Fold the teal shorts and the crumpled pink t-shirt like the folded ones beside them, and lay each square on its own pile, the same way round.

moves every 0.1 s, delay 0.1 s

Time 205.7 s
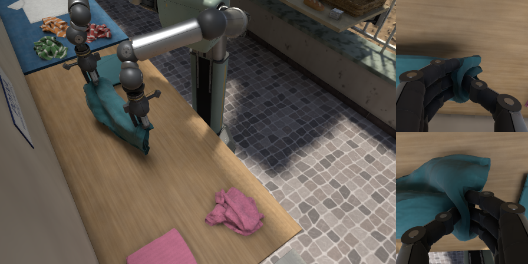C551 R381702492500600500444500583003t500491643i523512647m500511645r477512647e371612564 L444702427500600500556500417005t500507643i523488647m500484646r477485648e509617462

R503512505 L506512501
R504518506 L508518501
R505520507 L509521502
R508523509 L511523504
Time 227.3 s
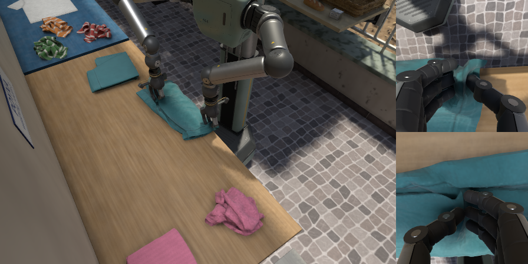C551 R445752519500600500441500581000t500495642i523512647m500510645r477511647e410642573 L513757477505600503544501410016t500517645i523483647m500483646r477483646e569648452

Lt500513500i500489500m500488500r500489500
Lt500504500i500493500m500492500
Lm500497500
Lt500498500
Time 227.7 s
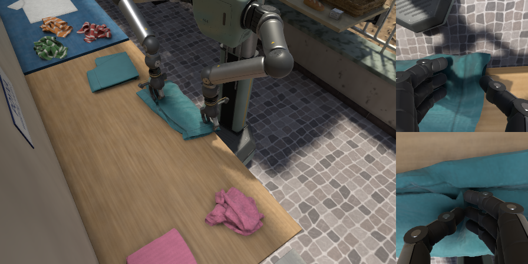C551 R445752519500600500441500581000t500495642i523512647m500510645r477511647e410642572 L513757477505600503544501410043t500532645i523472647m500471647r477472646e569648452

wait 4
L500496501
L500490501
L499485501
L498483500
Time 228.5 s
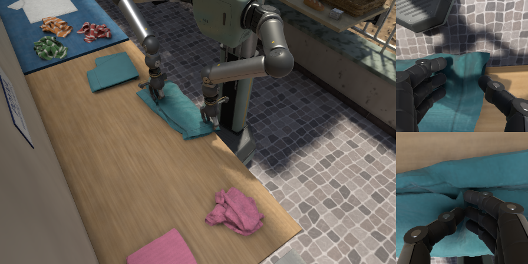C551 R445752519500600500441500581000t500495642i523512647m500510645r477511647e410642573 L513755477505600503544501410042t500531645i523471647m500471647r477471646e569647452

L496483498499499500500
L493484497499498501500
L488485495499498501500
L482485492499497502500
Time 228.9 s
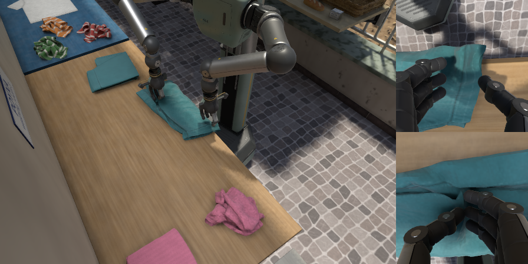C551 R445752519500600500441500581000t500495642i523512647m500510645r477511647e410642573 L511748476504600502545501411042t500531645i523471647m500471647r477471646e570643452

L477488491498496502500
L476491490498496502500
L476495491499497502500e482494503
L478498492499497501500e480498503
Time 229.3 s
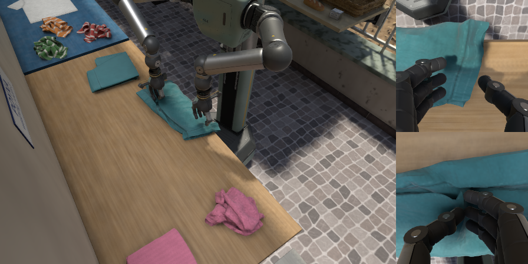C551 R445752519500600500441500581000t500495642i523512647m500510645r477511647e410642572 L502743471501600501549500413042t500531645i523471647m500471647r477471646e565641453

L480499493499496500500e482500502
L481500494500496500500
L484502495500497500500
L487502496500498500500
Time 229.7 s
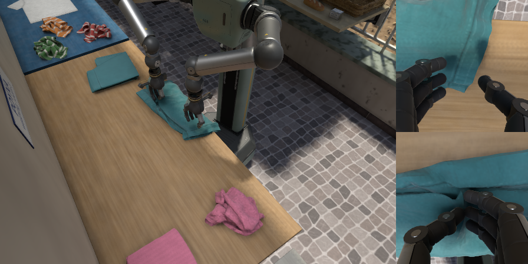C551 R445752519500600500441500581000t500495642i523512647m500510645r477511647e410642573 L493743467500600500554500416042t500531645i523471647m500471647r477471646e558640454

L491502498
L496500499499499501500
hold
hold
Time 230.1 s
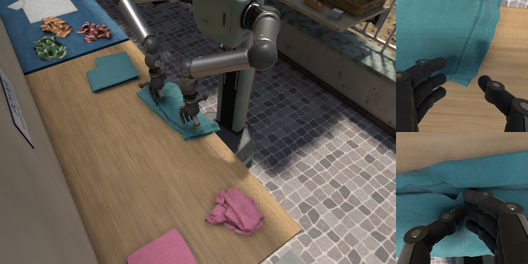C551 R445752519500600500441500581000t500495642i523512647m500510645r477511647e410642573 L489744466500600500556500417042t500531645i523471647m500471647r477471646e554641454

hold
hold
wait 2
L500499502
hold
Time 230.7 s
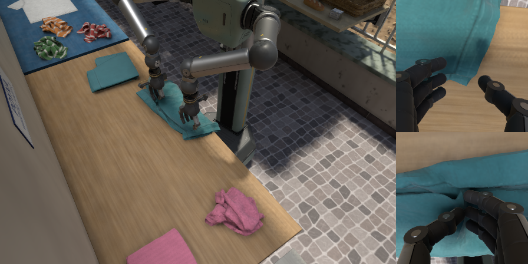C551 R445752519500600500441500581000t500495642i523512647m500510645r477511647e410642573 L489744466500600500556500417042t500531645i523471647m500471647r477471646e555641454

hold
hold
L500503501
L500508501
L501511501
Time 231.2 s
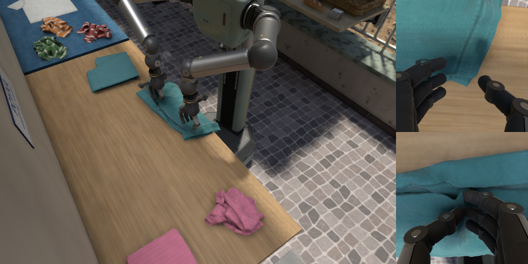C551 R445752519500600500441500581000t500495642i523512647m500510645r477511647e410642573 L488745466500600500556500417042t500531645i523471647m500471647r477471646e554642454

L501513501
L500514501
L500515502
L500515502
